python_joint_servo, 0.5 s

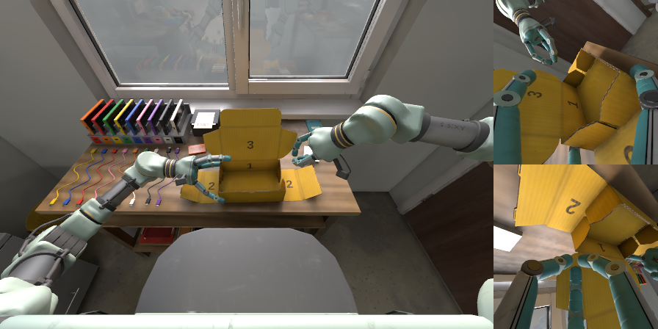R joints 92 57 -93 124 -120 66 142, 487 -161 127, 36 42 -83, -10 90 42, 9, tips 0 -13 146, 11 6 146, -10 6 146. L joints 33 41 -41 95 -71 68 144, 463 72 76, 0 -99 -14, -87 7 -50, 142, tips 0 87 144, 60 -35 150, -71 -44 145. Torso joints 244. Base. Head 0 49. Camera 103 -1 536, 65 0 -76, 0 -100 0
right.servo_j([1.601, 0.990, -1.621, 2.170, -2.095, 1.158, 2.483])
right.gripper.move(0.009)
right.move_thumb(0.000, -0.013, 0.146)
right.move_index(0.011, 0.006, 0.146)
right.move_middle(-0.010, 0.006, 0.146)
left.servo_j([0.576, 0.717, -0.715, 1.663, -1.237, 1.187, 2.505])
left.gripper.move(0.142)
left.move_thumb(0.000, 0.087, 0.144)
left.move_index(0.060, -0.035, 0.150)
left.move_middle(-0.071, -0.044, 0.145)
torso.move(0.244)
base.move(0.000, 0.000, 0.000)
head.move(0.000, 0.854)

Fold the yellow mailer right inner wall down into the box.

right.servo_j([1.344, 1.176, -1.578, 1.730, -1.247, 1.150, 1.501])
right.gripper.move(0.032)
right.move_thumb(0.000, -0.025, 0.146)
right.move_index(0.021, 0.012, 0.146)
right.move_middle(-0.021, 0.012, 0.146)
left.servo_j([0.578, 0.718, -0.715, 1.667, -1.238, 1.186, 2.511])
left.gripper.move(0.125)
left.move_thumb(0.002, 0.073, 0.149)
left.move_index(0.054, -0.031, 0.152)
left.move_middle(-0.059, -0.028, 0.151)
torso.move(0.241)
